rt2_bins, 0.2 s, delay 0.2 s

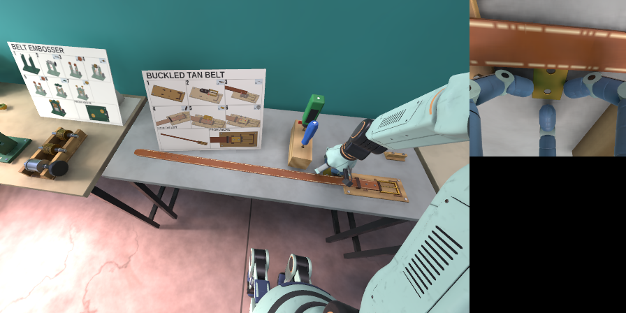R 434 -86 2, 18 2 -98, 42 90 9, 29, tips 0 -25 132, 21 15 133, -15 9 129. Base. Head 9 57. Camera 48 220 607, 53 8 -84, 15 -99 0

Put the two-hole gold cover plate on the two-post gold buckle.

0 132 127 131 128 128 128 228 128 128 128 128 128 128 128 128 128 128 128 128 128 128
